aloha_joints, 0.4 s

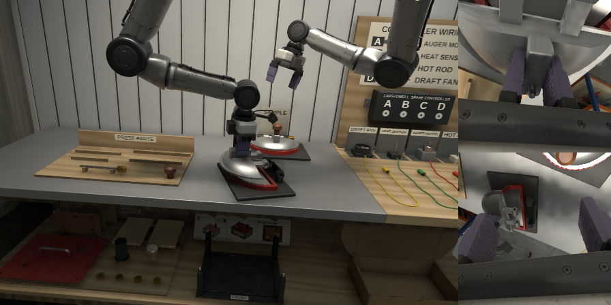R joints 24 18 -52 111 42 -98 36, 375 -17 288, -5 26 -96, 43 -86 -26, 94. L joints 9 36 -88 114 5 -80 13, 132 124 110, 10 3 -99, -96 -26 -10, 24. Torso joints 776. Base. Camera -750 158 433, 94 0 -35, 2 -100 5
[0.161, 0.631, -1.544, 1.994, 0.081, -1.396, 0.228, 0.25, 0.425, 0.312, -0.906, 1.929, 0.733, -1.708, 0.622, 1.00, 0.776, 0.000, 0.000, 0.000]

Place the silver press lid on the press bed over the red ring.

[0.174, 0.530, -1.530, 1.921, 0.098, -1.424, 0.214, 0.00, 0.425, 0.311, -0.907, 1.929, 0.733, -1.707, 0.622, 1.00, 0.776, 0.000, 0.000, 0.000]
